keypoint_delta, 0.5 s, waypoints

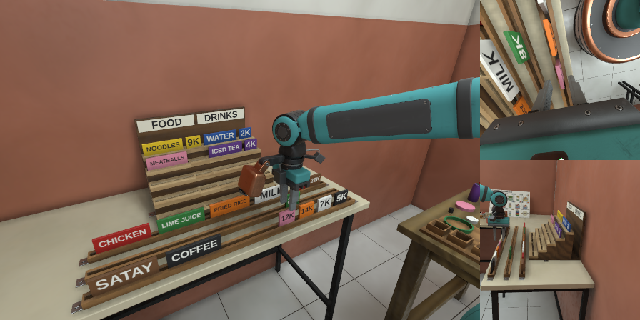R 132 390 578, 0 100 1, 45 0 -89, 32. Base. Camera 463, -1 40 92, 100 2 0

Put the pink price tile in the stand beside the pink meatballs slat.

R498539501501501499501500499 B500500500
